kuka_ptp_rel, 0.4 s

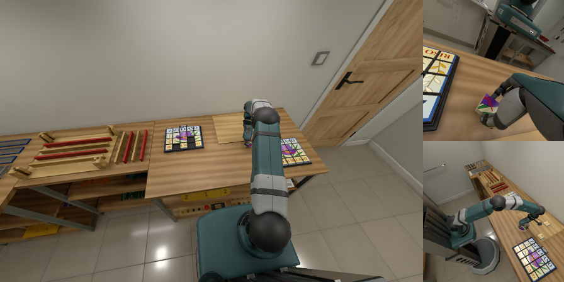R joints 15 66 60 88 -160, 560 -163 47, -4 -21 -98, -85 52 -8, 24, tips 15 20 124, 15 74 125, 7 43 68. Torso joints 650. Base. Head -8 51. Camera 15 161 796, 62 -9 -78, -14 -99 0

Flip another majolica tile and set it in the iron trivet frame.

PTP_REL {A1 -10.75, A2 -10.37, A3 15.41, A4 -23.44, A5 41.20}
GRIP(9.2)
SET_middle({middle_x 0.0, middle_y 0.1, middle_z -3.2})
